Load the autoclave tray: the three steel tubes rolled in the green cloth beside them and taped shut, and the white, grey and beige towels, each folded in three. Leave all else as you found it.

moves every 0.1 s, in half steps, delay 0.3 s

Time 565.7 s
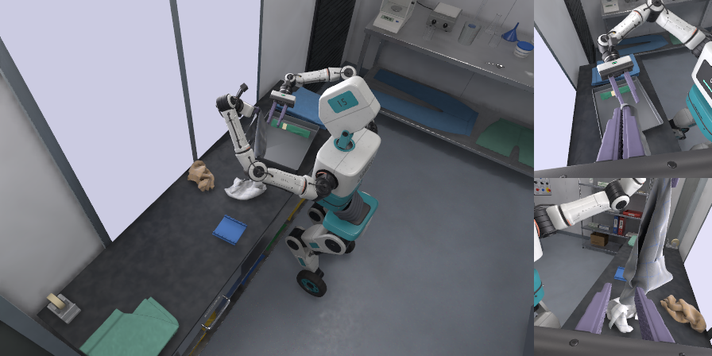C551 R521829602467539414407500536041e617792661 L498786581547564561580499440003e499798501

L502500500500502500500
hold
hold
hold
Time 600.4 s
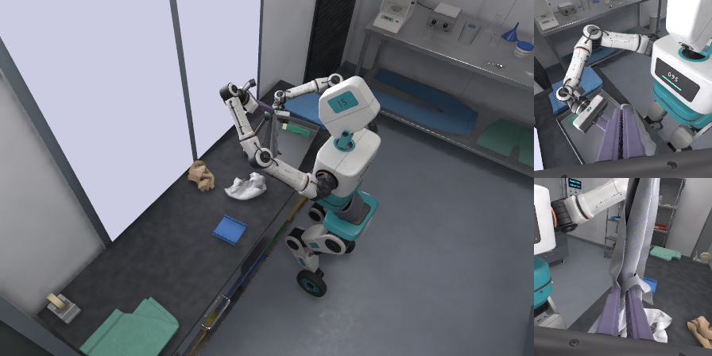C551 R521844586485531406401500516010e603804660 L515787582568564536547499412003e504790510

hold
hold
hold
hold
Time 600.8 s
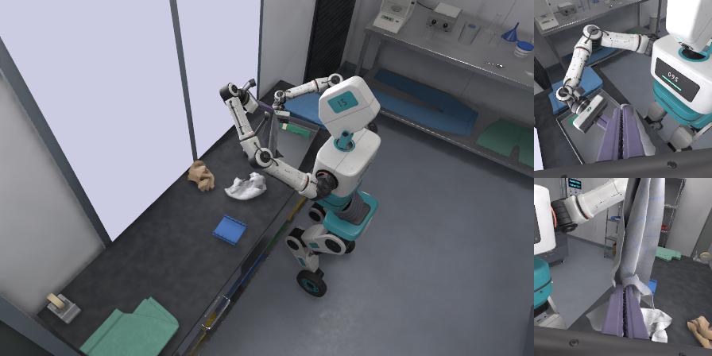C551 R521844586485531406401500516003e603804660 L515787582568564536547499412003e504790510

hold
hold
hold
hold
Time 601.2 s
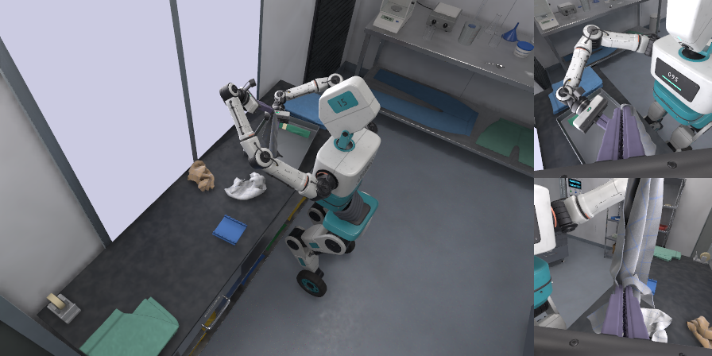C551 R521844586485531406401500516003e603804660 L515787582568564536547499412003e504790510

hold
hold
hold
hold
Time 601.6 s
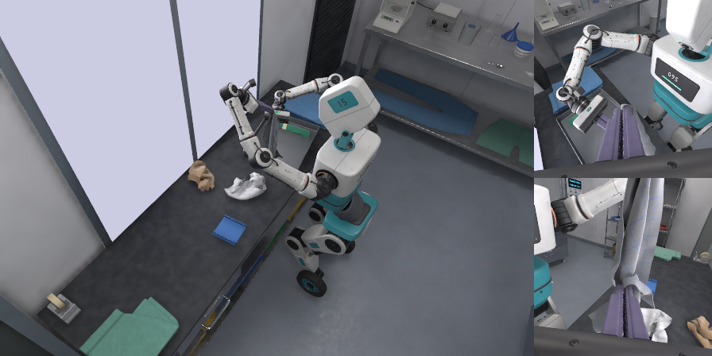C551 R521844586485531406401500516003e603804660 L515787582568564536547499412003e504790510

hold
hold
hold
hold
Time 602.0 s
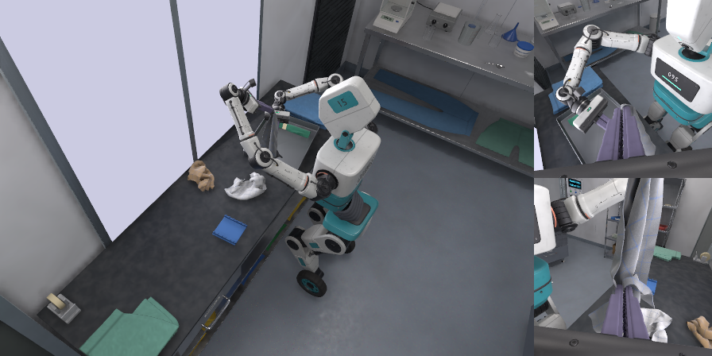C551 R521844586485531406401500516003e603804660 L515787582568564536547499412003e504790510

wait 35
R503502507 L498498500500498500500
R506502515502502498500 L494496499500496500500
R508504522504504499500 L490494498500494500500
R510504524504506501500 L488494498500492500500
R509504528504506501500 L488494498500492500500
R509504528504506499500 L488492498500492500500
R507506528504506499500 L486492498500490500500
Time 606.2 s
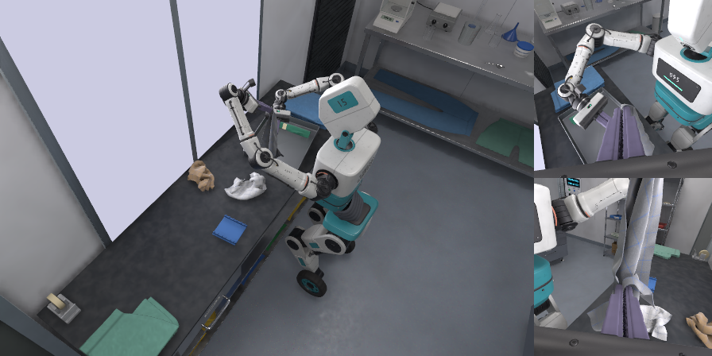C551 R522844589484532407402501517003e605804661 L514786582567564538550499413003e504790509

R506506523504506499500 L484492497500490500500
R503506519504506499500 L482492497500490500500
R498506514504506499500 L482492497500490500500
R494508511504506499500 L484492497500490500500
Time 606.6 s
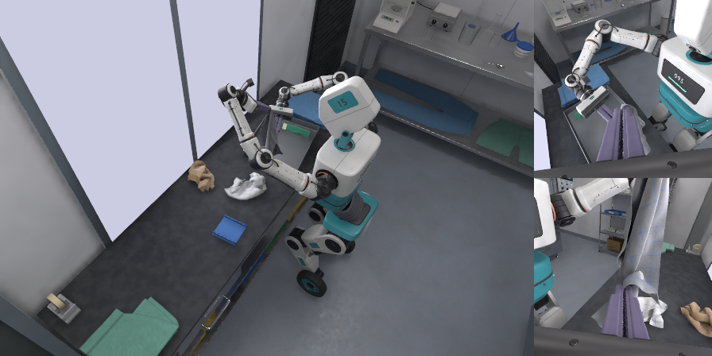C551 R524845595479535409403500522003e610803664 L511784581564564542556499417003e504789507

R490510509504508499500 L484490497500488500500
R488512508507508497500 L484490497500488500500
R488512508507508497500 L486492498500490500500
R488514508507510497500 L488494500500492500500
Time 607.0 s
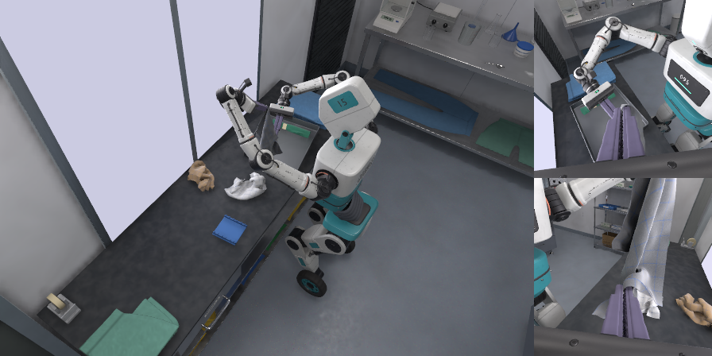C551 R524847598475538411404500527003e613802664 L507782580561564547562499421003e504788506

R490516509507510497500e503484494 L488494500500494500500
R490514509506508499500 L490496498500494500500
R491512507506508499500 L492496499500494502500
R493510505504506499500
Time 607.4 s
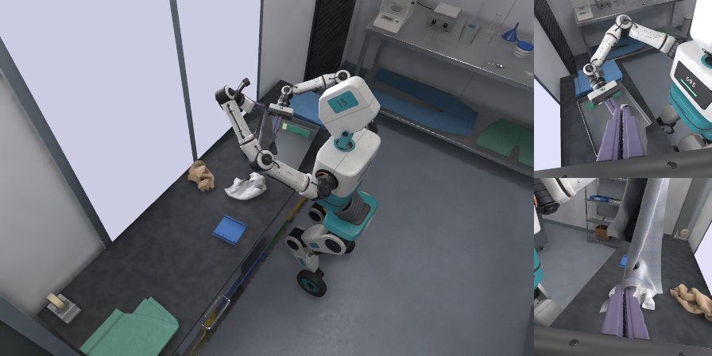C551 R521849600470543415406501533003e613800664 L504781580557564552568499426003e505787504

R495506503502504498500 L498498500500498500500
R498504502
hold
hold
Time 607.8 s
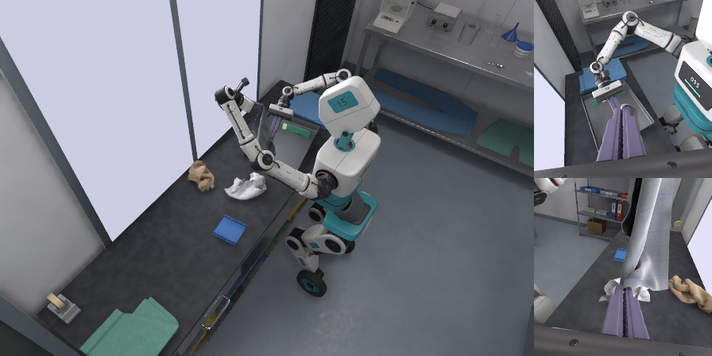C551 R519852601466546418408500539003e614798663 L502780580555564554570499429003e505787504

hold
hold
hold
hold
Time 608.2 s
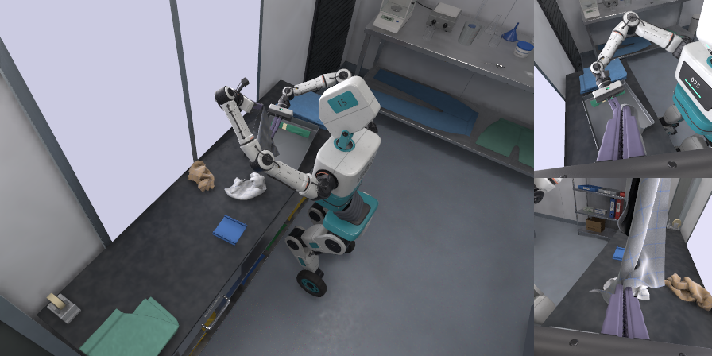C551 R519852601465547419408500539003e614798663 L502780580554564554571499429003e505787504

hold
hold
hold
hold
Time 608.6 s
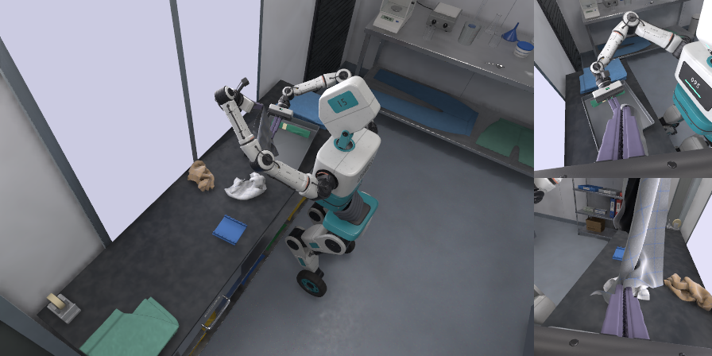C551 R519852601465547419408500539003e614798663 L502780580554564554571499429003e505787504

hold
hold
hold
hold
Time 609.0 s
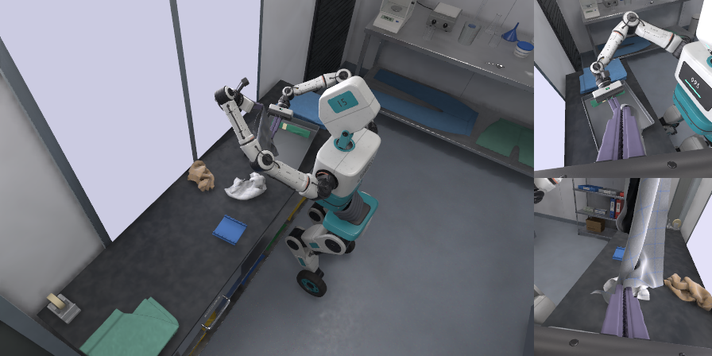C551 R519852601465547419408500539003e614798663 L502780580554564554571499429003e505787504

hold
hold
hold
hold
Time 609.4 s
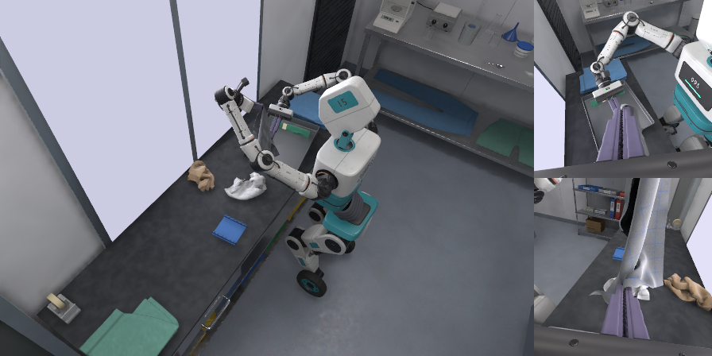C551 R519852601465547419408500539003e614798663 L502780580554564554571499429003e505787504

hold
hold
hold
hold
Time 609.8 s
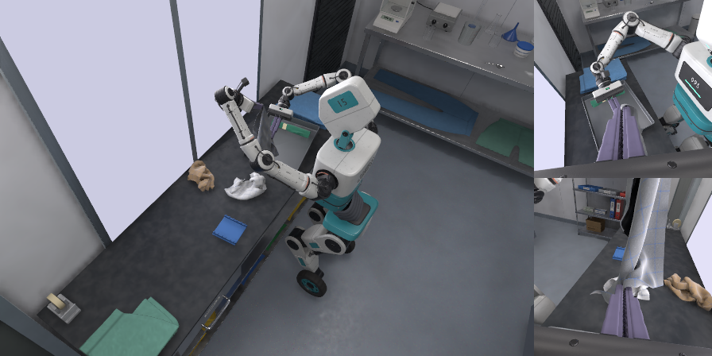C551 R519852601465547419408500539003e614798663 L502780580554564554571499429003e505787504

hold
hold
hold
hold
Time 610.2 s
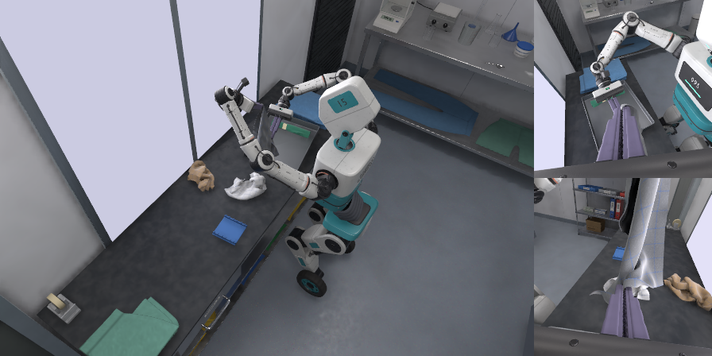C551 R519852601465547419408500539003e614798663 L502780580554564554571499429003e505787504

hold
hold
hold
hold
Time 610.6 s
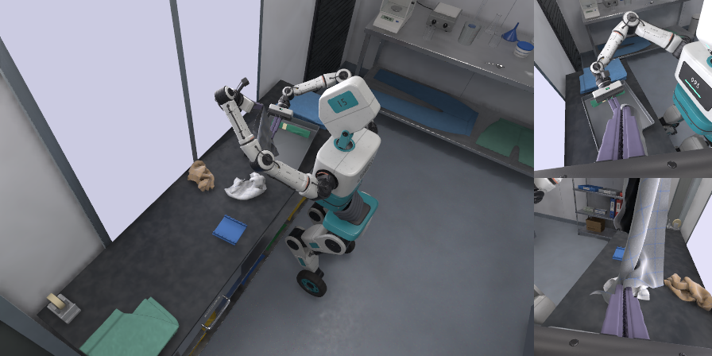C551 R519852601465547419408500539003e614798663 L502780580554564554571499429003e505787504

R500500500500500500511
hold
hold
hold
hold
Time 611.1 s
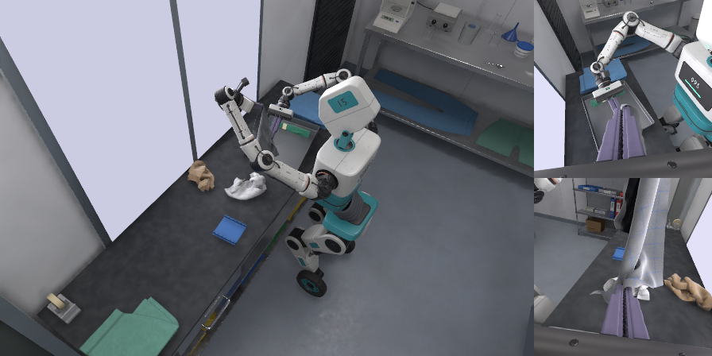C551 R519852601465547419408500539003e614798663 L502780580554564554571499429003e505787504

hold
hold
hold
hold
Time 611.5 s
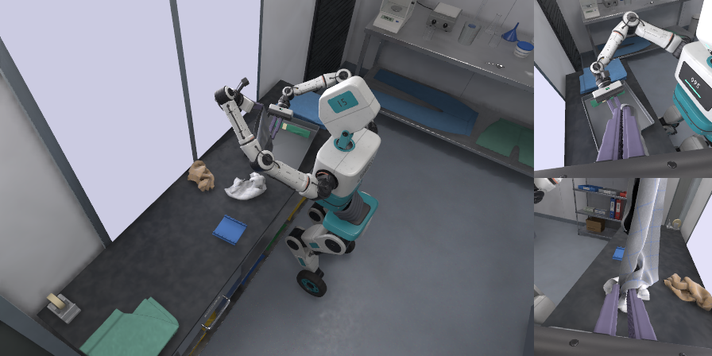C551 R519852601465547419408500539014e614798663 L502780580554564554571499429003e505787504

hold
hold
hold
hold
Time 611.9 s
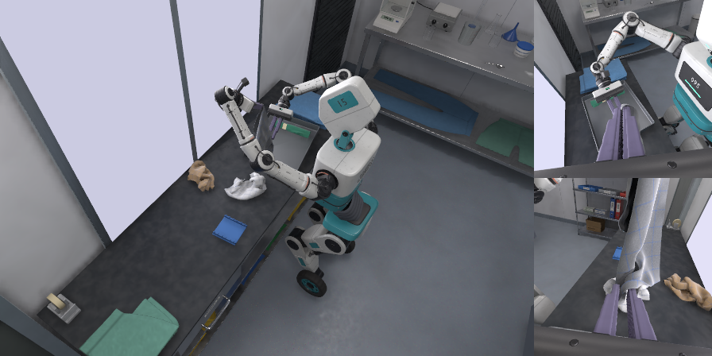C551 R519852601465547419408500539014e614798663 L502780580554564554571499429003e505787504

hold
hold
hold
hold
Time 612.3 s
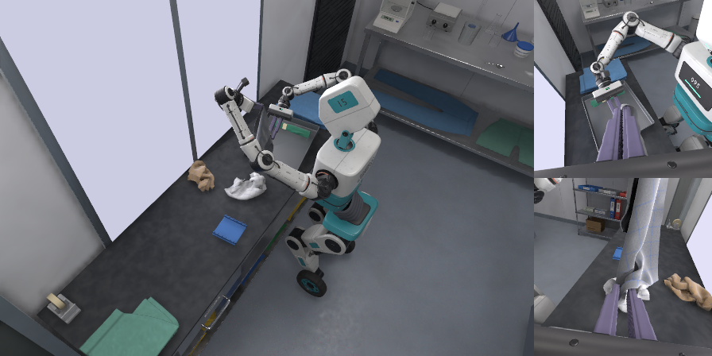C551 R519852601465547419408500539014e614798663 L502780580554564554571499429003e505787504

hold
hold
hold
hold
hold
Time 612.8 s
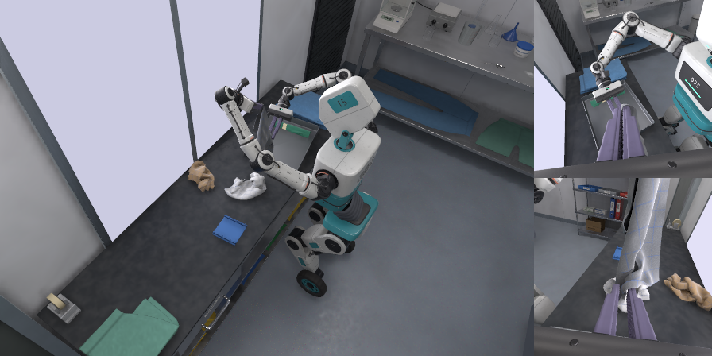C551 R519852601465547419408500539014e614798663 L502780580554564554571499429003e505787504

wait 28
R500500500500500500513
hold
hold
hold
R500500500500500500513
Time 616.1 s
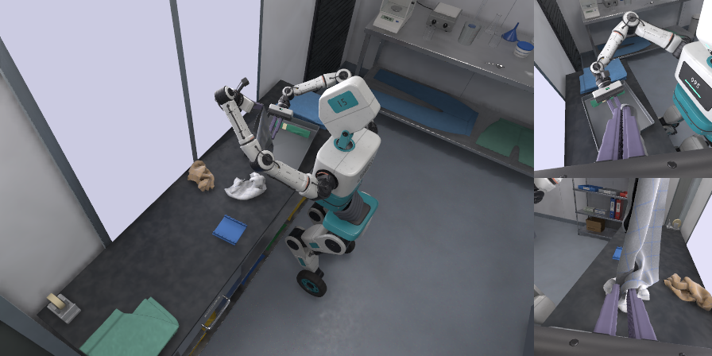C551 R519852601465547419408500539014e614798663 L502780580554564554571499429003e505787504

hold
hold
R501498504
R503496509
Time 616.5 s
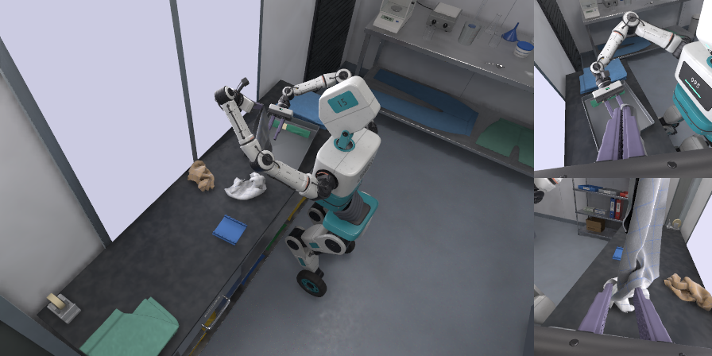C551 R519852601465547419408500539040e614798663 L502780580554564554571499429003e505787504

R508492514500502500500
R511488518498502502503e520508512
R510484522498502502500
R510484522498504502504
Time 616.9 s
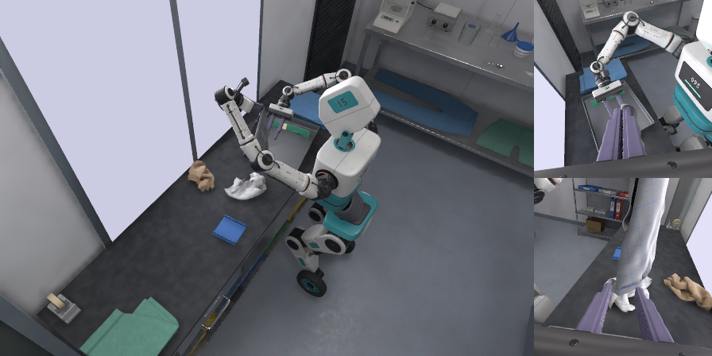C551 R519852602465547419408500539040e614798663 L502780580554564554571499429003e505787504

R507482517498504502500
R506480511
R503476505498500502500
R500472500496502501500
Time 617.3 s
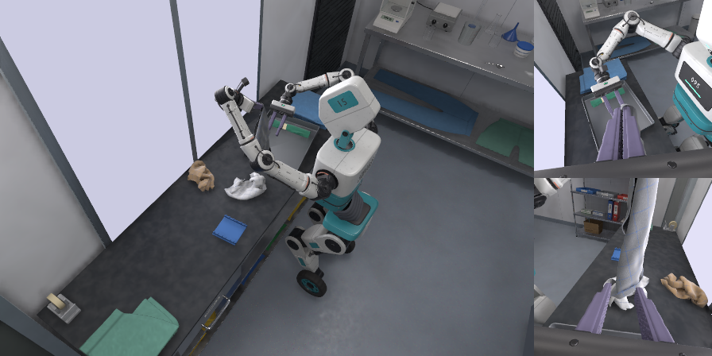C551 R521849607463545419409500541044e619799665 L502780580555564554571499429003e505787504

R498468498
R499462496498502502500
R499456494498502502500
R499454494498502502500
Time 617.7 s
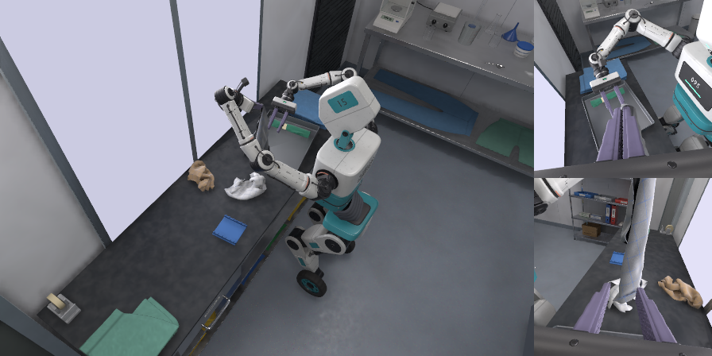C551 R522844608461543418410500543044e621798666 L502780580555564554571499429003e505787504

R499454494498502502500
R499456494496502501500
R499460496
R499466496
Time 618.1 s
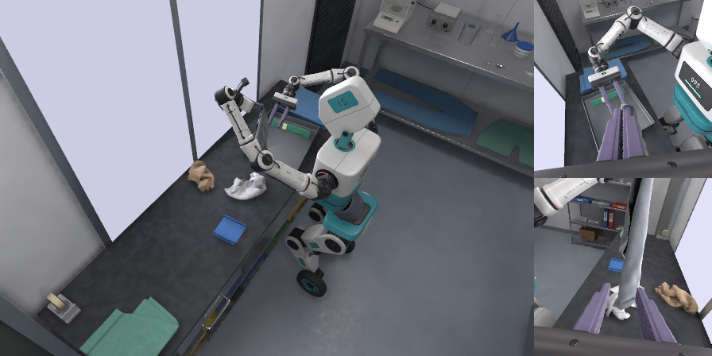C551 R522835607460542418410500544044e623795665 L502780580555564554571499429003e505787504

R499474496
R500484498
R500492498
hold
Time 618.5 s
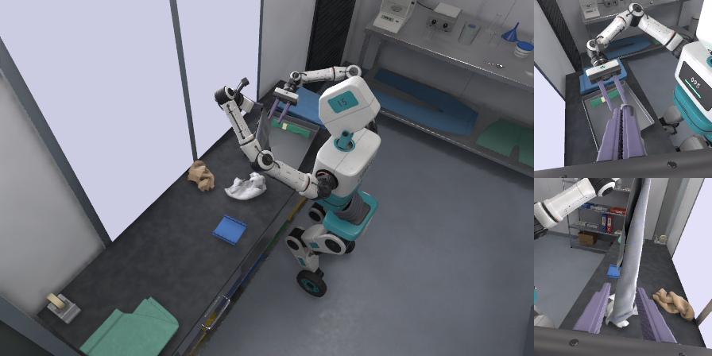C551 R522826606459540418411500545044e624792663 L502780580555564554571499429003e505787504

hold
R500500500
hold
hold
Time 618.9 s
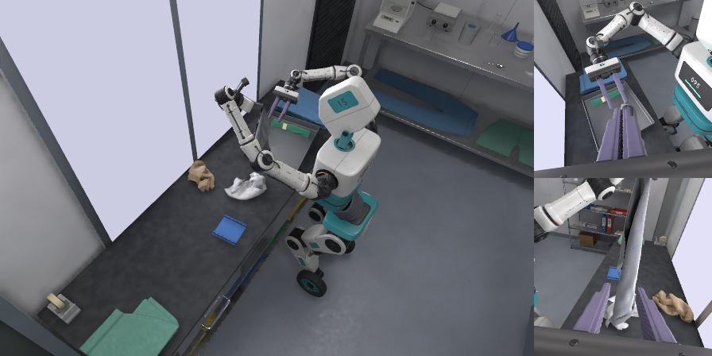C551 R522824606459540418411500545044e624791663 L502780580554564554571499429003e505787504

hold
hold
hold
hold
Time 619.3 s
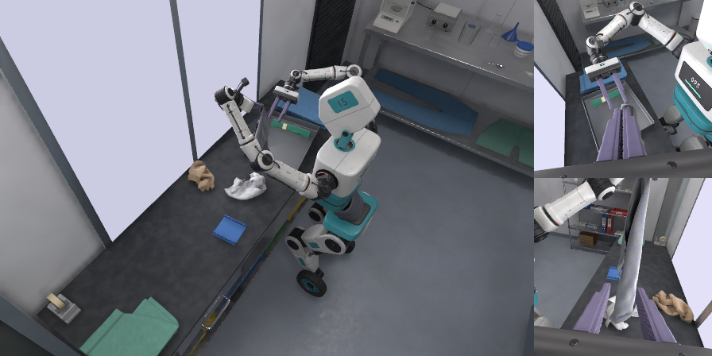C551 R522824606459540418411500545044e624791663 L502780580554564554571499429003e505787504

hold
hold
hold
hold
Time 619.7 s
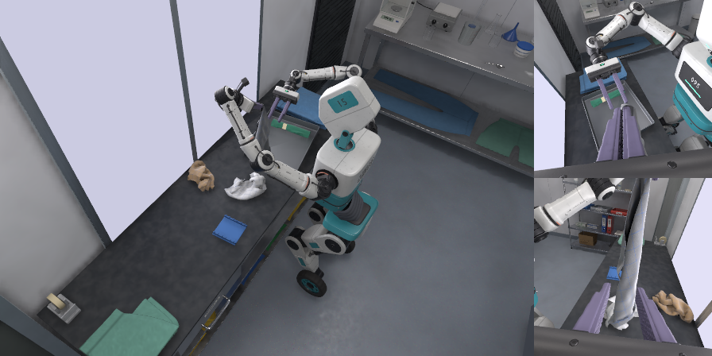C551 R522824606459540418411500545044e624791663 L502780580554564554571499429003e505787504

hold
hold
hold
hold
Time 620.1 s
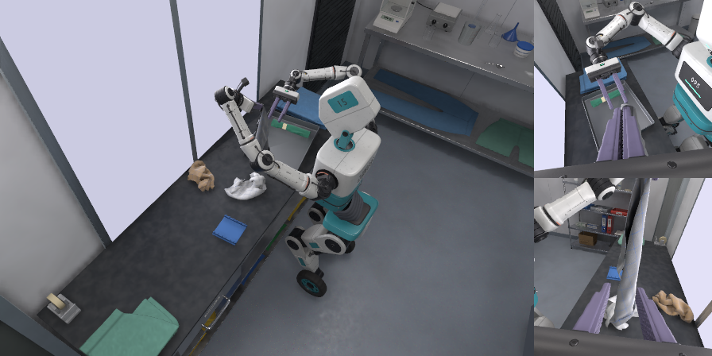C551 R522824606459540418411500545044e624791663 L502780580554564554571499429003e505787504

hold
hold
hold
hold
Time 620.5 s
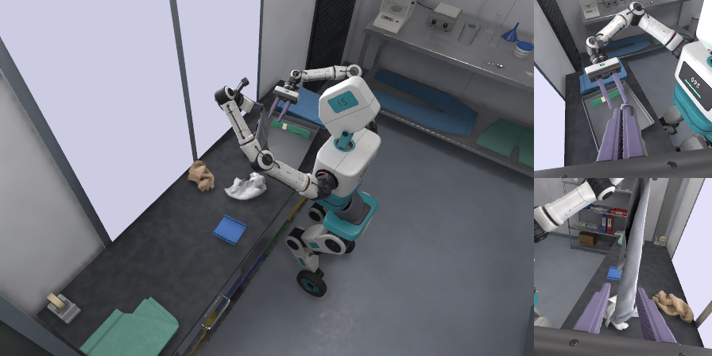C551 R522824606459540418411500545044e624791663 L502780580554564554571499429003e505787504

hold
hold
hold
hold
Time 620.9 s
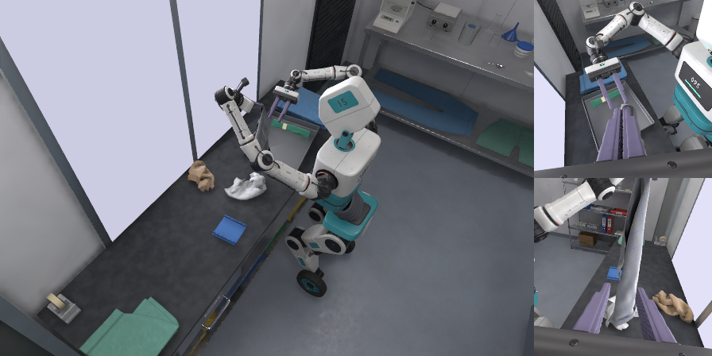C551 R522824606459540418411500545044e624791663 L502780580554564554571499429003e505787504

hold
hold
hold
hold
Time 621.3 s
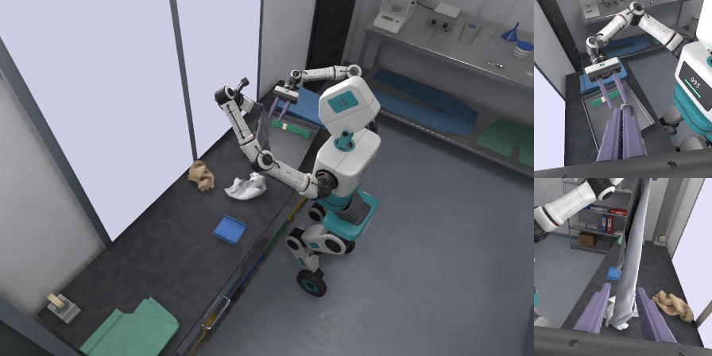C551 R522824606459540418411500545044e624791663 L502780580554564554571499429003e505787504

hold
hold
hold
hold
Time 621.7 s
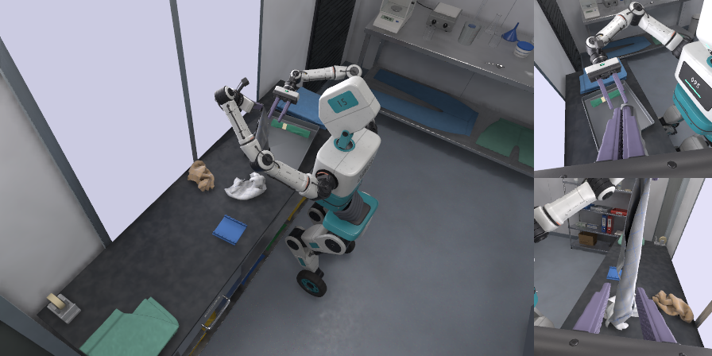C551 R522824606459540418411500545044e624791663 L502780580554564554571499429003e505787504

hold
hold
hold
hold
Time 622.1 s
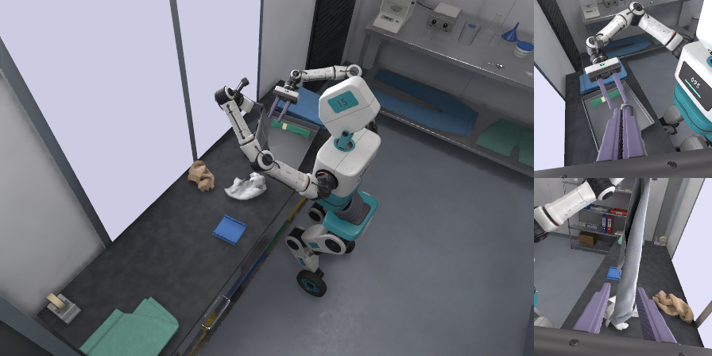C551 R522824606459540418411500545044e624791663 L502780580554564554571499429003e505787504

hold
hold
hold
hold
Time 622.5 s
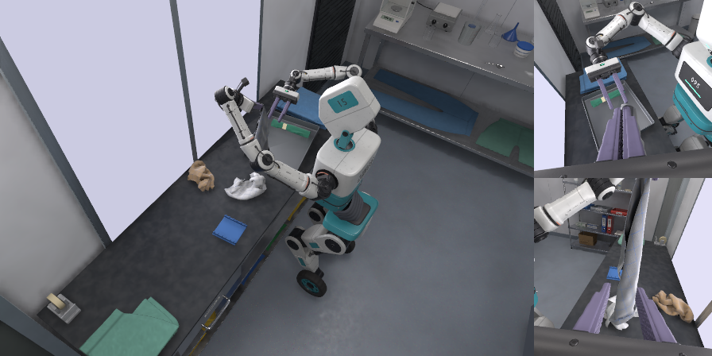C551 R522824606459540418411500545044e624791663 L502780580554564554571499429003e505787504

hold
hold
hold
hold
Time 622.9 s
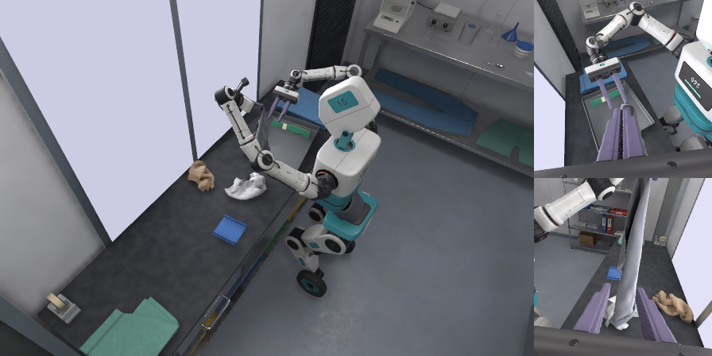C551 R522824606459540418411500545044e624791663 L502780580554564554571499429003e505787504

R499488494498502502497
R498476487498502502495
R497466481500500500500
R495462479
R496458477500500500495e495472481
